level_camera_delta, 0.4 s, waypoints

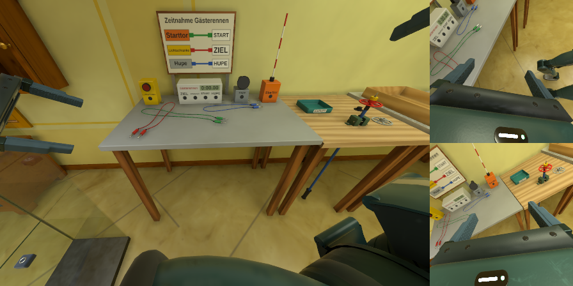R 365 12 285, 14 45 88, 97 14 -22, 110. L -295 151 255, 65 61 46, 27 38 -89, 110. Base. Camera 396, 0 62 78, 100 0 0

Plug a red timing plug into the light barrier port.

R499495506503500501500
